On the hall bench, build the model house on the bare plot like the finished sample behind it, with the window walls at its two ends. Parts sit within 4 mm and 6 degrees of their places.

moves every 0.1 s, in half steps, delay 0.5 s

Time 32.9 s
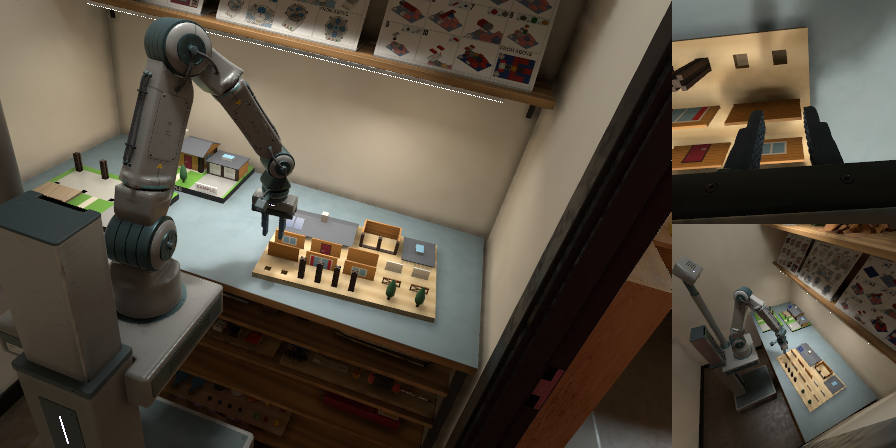C534 R489684501501600504402500520033e439560473

R511506494
R504506499
hold
hold
hold
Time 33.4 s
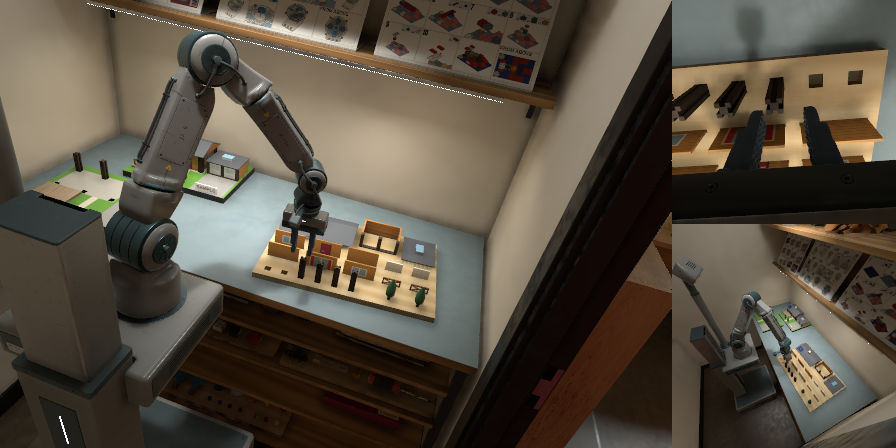C534 R506687493501600500402500519033e449564477

R497512500
R496526498500500503500
R498542497
R500548497
R498542497
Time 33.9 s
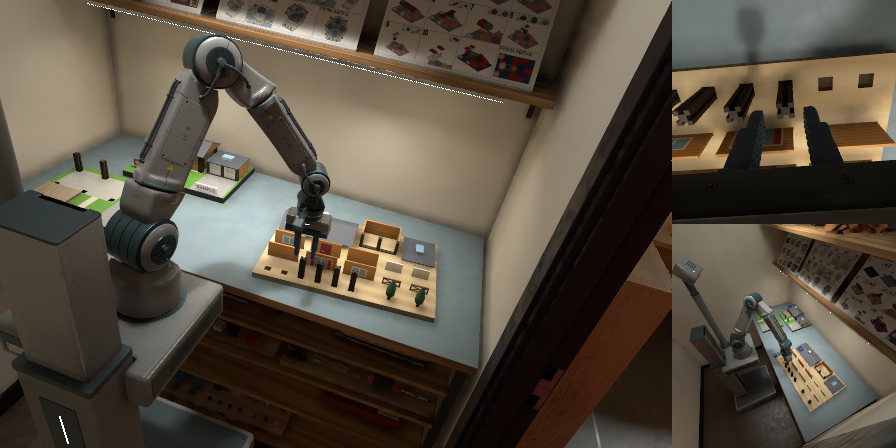C534 R507688492501600500402501519033e449565478

R497528500
R500516500
R500508500
hold
R500500500
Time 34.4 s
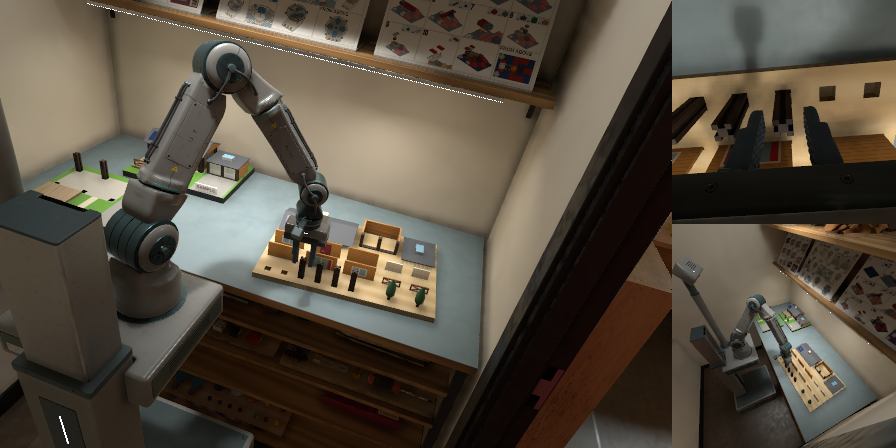C534 R507697492500600500402500519033e456569482

R500500500500500500467
hold
hold
hold
hold
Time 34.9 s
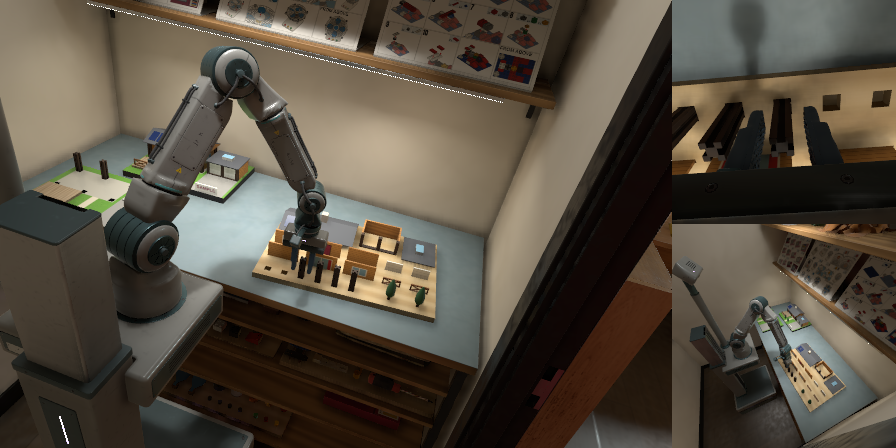C534 R506700492500600500402500519033e457570483

hold
R500488500
R500476500
R497464502
R490454507
R469444519
R444440535498502501500e430468477
